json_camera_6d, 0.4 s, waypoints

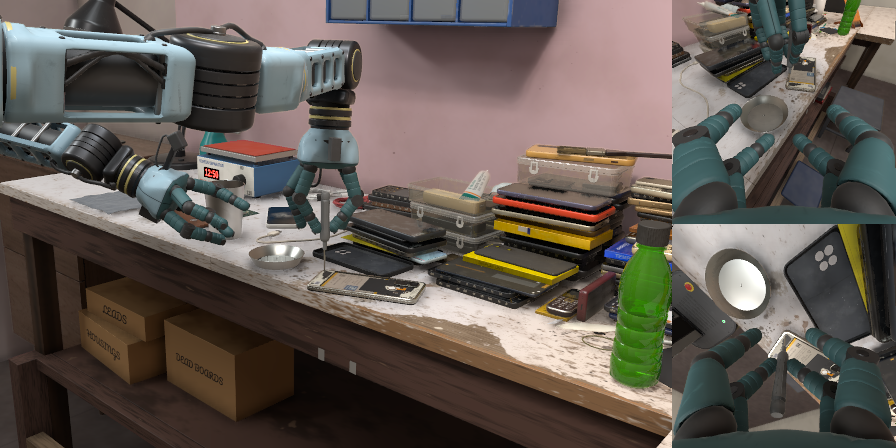R -17 -3 1045, -6 98 17, 98 2 21, 44, tips 19 -30 131, 19 30 131, -19 10 129, -19 -14 131. L -161 -1 1065, 89 46 -3, -17 27 -95, 87, tips 19 52 131, 19 -51 131, -19 -18 131, -19 18 131. Camera 1070, 1 -96 -27
{"right": {"position": [-0.017, -0.003, 1.045], "rotation": [-0.200, -0.174, 0.964, 0.978, 0.024, 0.207], "gripper": 0.044, "thumb": [0.019, -0.030, 0.131], "index": [0.019, 0.030, 0.131], "middle": [-0.019, 0.010, 0.129], "ring": [-0.019, -0.014, 0.131]}, "left": {"position": [-0.161, -0.001, 1.065], "rotation": [0.429, -0.846, -0.317, -0.173, 0.267, -0.948], "gripper": 0.087, "thumb": [0.019, 0.052, 0.131], "index": [0.019, -0.051, 0.131], "middle": [-0.019, -0.018, 0.131], "ring": [-0.019, 0.018, 0.131]}}

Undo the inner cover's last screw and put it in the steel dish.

{"right": {"position": [-0.024, -0.001, 1.043], "rotation": [-0.610, -0.130, 0.782, 0.793, -0.089, 0.603], "gripper": 0.044, "thumb": [0.019, -0.030, 0.131], "index": [0.019, 0.030, 0.131], "middle": [-0.019, -0.005, 0.122], "ring": [-0.019, 0.004, 0.123]}, "left": {"position": [-0.160, 0.000, 1.065], "rotation": [0.430, -0.846, -0.316, -0.173, 0.267, -0.948], "gripper": 0.086, "thumb": [0.019, 0.051, 0.131], "index": [0.019, -0.051, 0.131], "middle": [-0.019, -0.018, 0.130], "ring": [-0.019, 0.018, 0.130]}}
